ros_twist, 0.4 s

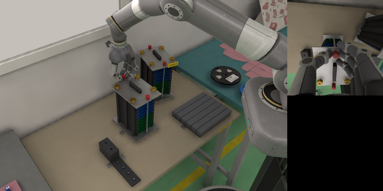R 639 -321 1030, -3 -5 -100, -68 -73 6, 14, tips 0 -18 176, 30 13 178, 0 19 179, -30 14 178. Base. Camera 419 706 1826, 9 -75 -66, -99 -13 1

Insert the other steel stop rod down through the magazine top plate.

twist: {linear: {x: -0.001, y: 0.000, z: 0.012}, angular: {x: 0.00, y: 0.00, z: 0.00}}
gripper: {position: 0.000}
thumb: {thumb_x: 0.000, thumb_y: 0.000, thumb_z: 0.000}
index: {index_x: 0.000, index_y: 0.000, index_z: 0.000}
middle: {middle_x: 0.000, middle_y: 0.000, middle_z: 0.000}
ring: {ring_x: 0.000, ring_y: 0.000, ring_z: 0.000}
cmd_vel: {linear: {x: 0.000, y: 0.000}, angular: {z: 0.000}}
